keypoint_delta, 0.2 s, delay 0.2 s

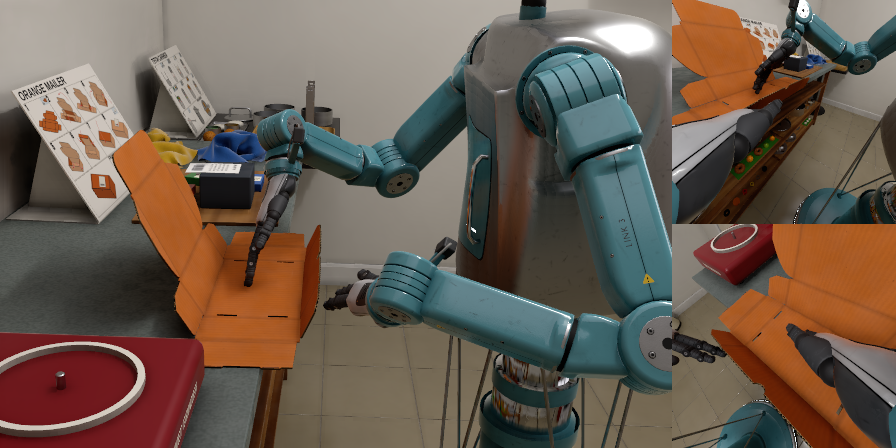R -37 454 1143, 66 63 -42, -76 54 -36, 30, tips 55 104 74, 27 143 97, 4 154 102. L 103 486 953, 45 71 54, 80 -5 -60, 29, tips 56 -104 74, 27 -142 99, 4 -154 102. Base. Camera 1317, 1 33 94, 100 -4 0

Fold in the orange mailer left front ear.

R498516502505490501515492507i500500500m478494503 L475510469528431540533455523t500500500i500498497m500500501 B500500500
